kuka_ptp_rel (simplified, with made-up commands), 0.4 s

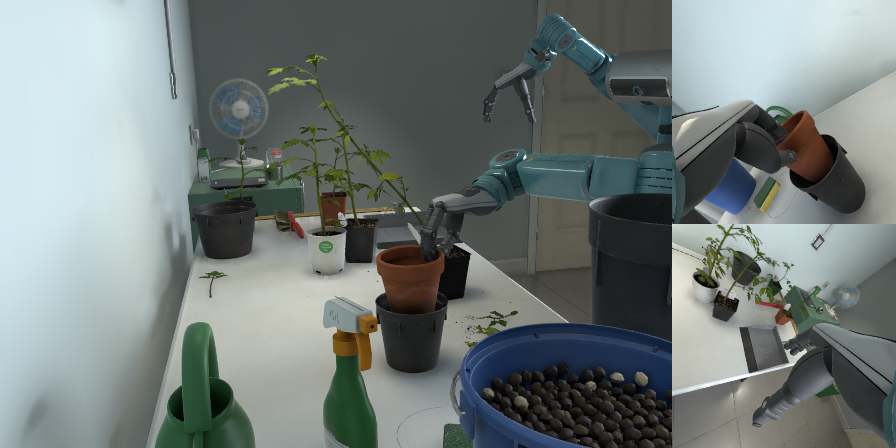R joints 153 7 -81 78 -87 101 -108, 539 16 352, 0 0 -100, 100 0 0, 96, tips 15 -12 123, 21 106 124, 4 106 125. L joints 81 117 -54 134 38 -96 97, 390 626 178, 11 49 -87, -19 -84 -50, 4, tips 14 -35 124, 21 -54 125, 4 -55 126. Torso joints 80. Camera -123 1473 484, 63 -74 -24, -77 -64 -4

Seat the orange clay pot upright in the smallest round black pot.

L: PTP_REL {A1 -1.95, A2 -0.50, A3 -6.45, A4 1.13, A5 -4.88, A6 1.95, A7 6.38}
L: GRIP(0.0)
L: SET_middle({middle_x 0.2, middle_y 1.3, middle_z -1.1})
